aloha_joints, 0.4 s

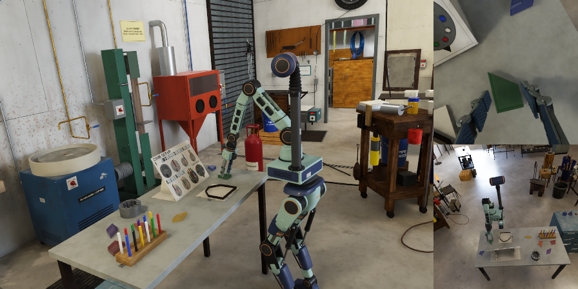R joints -14 34 -4 125 -8 2 16, 498 76 43, 32 2 -95, 5 -100 0, 61. Torso joints 390. Base. Camera -915 1631 850, 66 -70 -28, -74 -67 -8
[-0.253, 0.595, -0.074, 2.186, -0.134, 0.043, 0.282, 0.44, 0.390, 0.000, 0.000, 0.000]

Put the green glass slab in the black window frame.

[-0.253, 0.606, -0.075, 2.184, -0.133, 0.031, 0.282, 0.44, 0.390, 0.000, 0.000, 0.000]
